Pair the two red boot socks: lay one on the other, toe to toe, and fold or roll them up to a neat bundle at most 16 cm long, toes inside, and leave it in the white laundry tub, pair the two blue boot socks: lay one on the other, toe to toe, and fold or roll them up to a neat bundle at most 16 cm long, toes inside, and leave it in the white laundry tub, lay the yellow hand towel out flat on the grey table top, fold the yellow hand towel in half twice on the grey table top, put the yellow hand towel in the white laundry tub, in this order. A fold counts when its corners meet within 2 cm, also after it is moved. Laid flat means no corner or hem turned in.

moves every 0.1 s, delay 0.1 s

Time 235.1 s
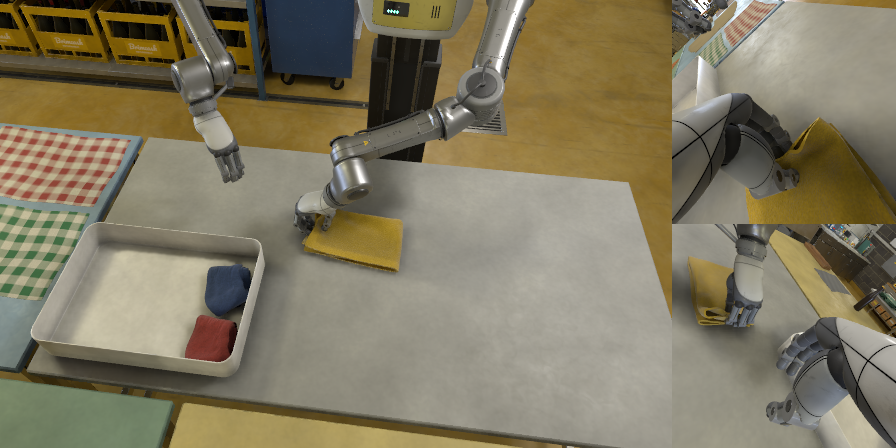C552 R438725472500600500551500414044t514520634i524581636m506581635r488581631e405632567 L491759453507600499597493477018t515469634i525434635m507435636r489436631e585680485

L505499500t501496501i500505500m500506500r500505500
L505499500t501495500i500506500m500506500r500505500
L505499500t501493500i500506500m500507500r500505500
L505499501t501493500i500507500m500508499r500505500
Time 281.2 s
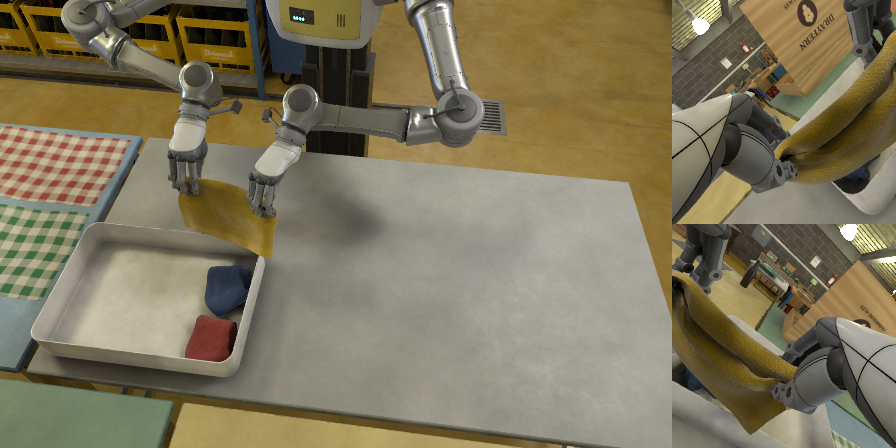C552 R418712443490594468487467407006t517541634i527563636m507566637r489560633e352665532 L459712428489594467545534583011t517461634i526435636m507434636r489440631e566681467

Rt504534484i494478491 Lt504466484 B521443489
Rt504534483 Lt504466484 B519448491
Rt504534483m499485493r500495499 Lt504466484 B517454492
Rt504534483 Lt504466484 B514461493
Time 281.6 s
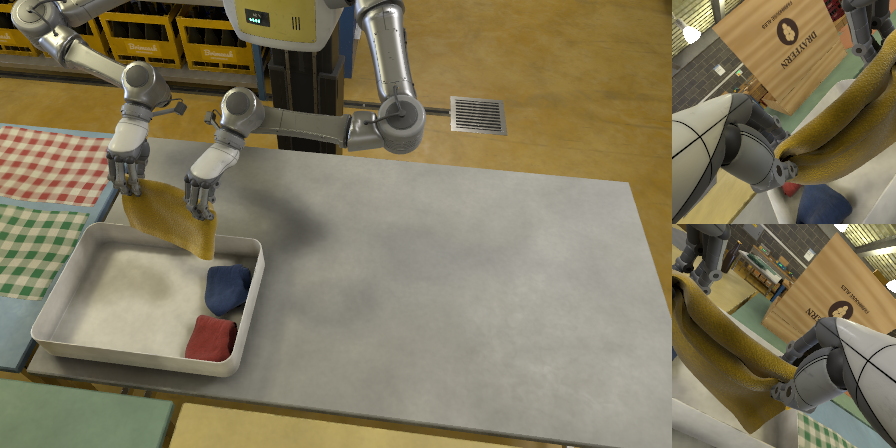C552 R384712442489594468484467407006t517541634i527563636m507566637r489560633e319665533 L425712426488594468548534581011t517461634i526435636m507434636r489440631e530681461

Rt504534483 Lt504466484 B512469494
Rt504534483 Lt504466484 B509478496
Rt504535483 Lt504466484 B505487498
Rt504535483 Lt504466484
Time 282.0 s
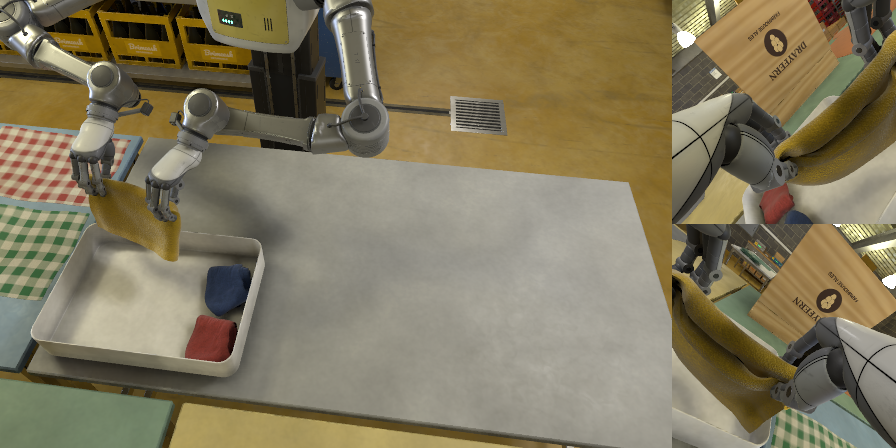C552 R370712442488594468482467407006t517541634i526563636m508565637r488558633e309665534 L410712425488594468549534580011t517461634i526435636m507434636r489440631e519681459

Rt504535483i495478490 Lt504466484
Rt504535483 Lt504466484
Rt504535483 Lt504466484
Rt504535483 Lt504466484
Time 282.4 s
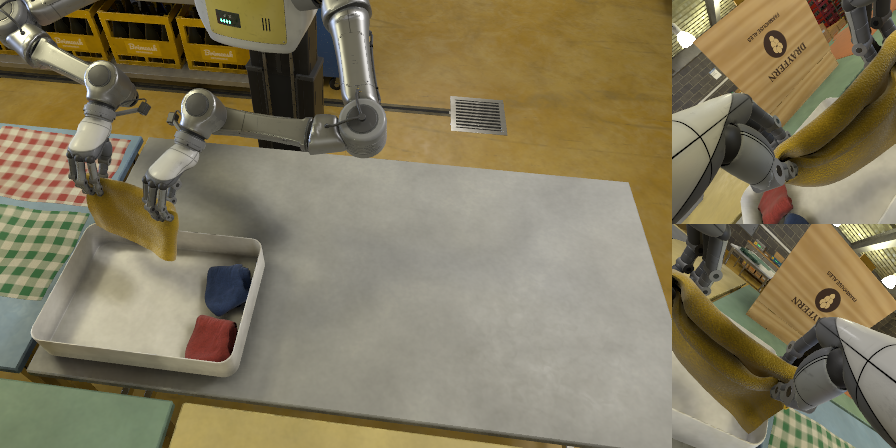C552 R370711442488594468483467407006t517541634i526563636m508565637r488559633e308665534 L410711425487594468549534580011t517461634i526435636m507434636r489440631e518681459

Rt504535483 Lt504466484
Rt504535483 Lt504466484
Rt504535483 Lt504466484
Rt504535483 Lt504466484
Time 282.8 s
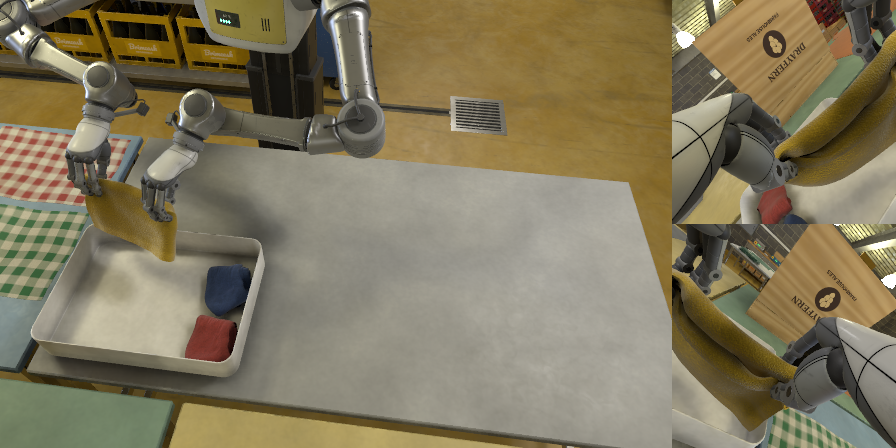C552 R369712442488594469482467407006t517541634i526563636m508565637r488559633e308665534 L409712425488594468550534580011t517461634i526435636m507434636r489440631e517681459

Rt504535483 Lt504466484
Rt504535483 Lt504466484
Rt504535483 Lt504466484
Rt504535483 Lt504466484
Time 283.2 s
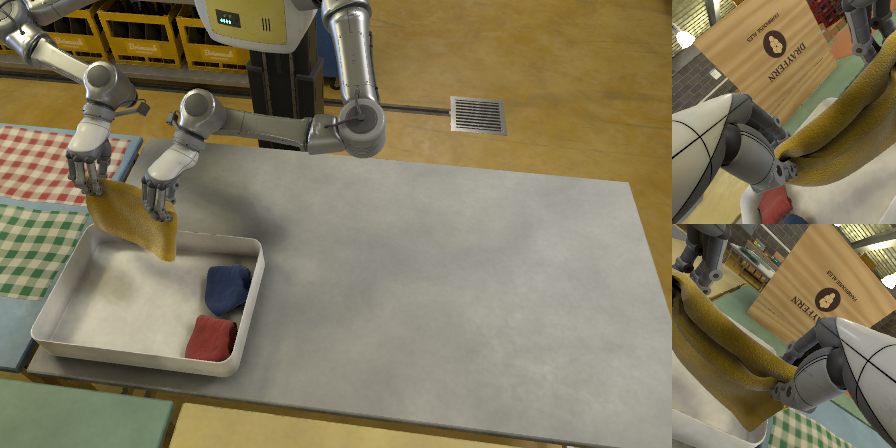C552 R369712442488594468482467407006t517541634i526563636m508565637r488559633e308665534 L410712425487594468549534580011t517461634i526435636m507434636r489440631e517681459

Rt504535483 Lt504466484
Rt504535483 Lt504466484
Rt504535483 Lt504466484
Rt504535483 Lt504466484
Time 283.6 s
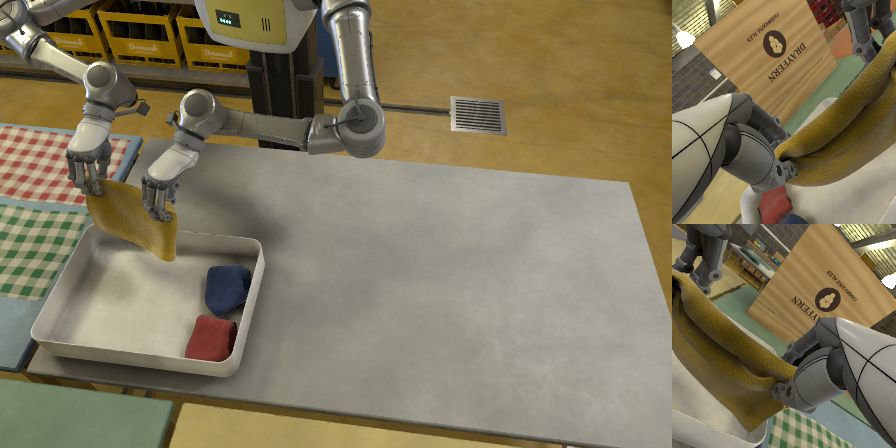C552 R369712442488594468482467407006t517541634i526563636m508565637r488559633e308665534 L410712425488594468549534580011t517461634i526435636m507434636r489440631e517681459

Rt504535483 Lt504466484
Rt504535483 Lt504466484
Rt504535483 Lt504466484
Rt504535483 Lt504466484
